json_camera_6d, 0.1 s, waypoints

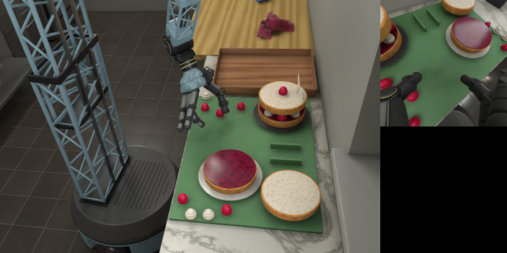R 74 -40 1341, 41 90 14, -75 42 -50, 92, tips 0 -64 176, 30 125 157, 0 51 178, -30 119 162. Camera 955, -8 -74 -67
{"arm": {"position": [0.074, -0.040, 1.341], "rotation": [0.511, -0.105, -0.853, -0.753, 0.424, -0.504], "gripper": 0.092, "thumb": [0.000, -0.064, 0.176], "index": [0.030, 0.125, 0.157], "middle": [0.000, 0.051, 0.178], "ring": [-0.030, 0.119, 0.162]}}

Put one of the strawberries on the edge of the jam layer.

{"arm": {"position": [0.064, -0.073, 1.378], "rotation": [0.493, -0.142, -0.858, -0.762, 0.406, -0.505], "gripper": 0.073, "thumb": [0.000, -0.055, 0.176], "index": [0.030, 0.124, 0.158], "middle": [0.000, 0.039, 0.167], "ring": [-0.030, 0.125, 0.156]}}
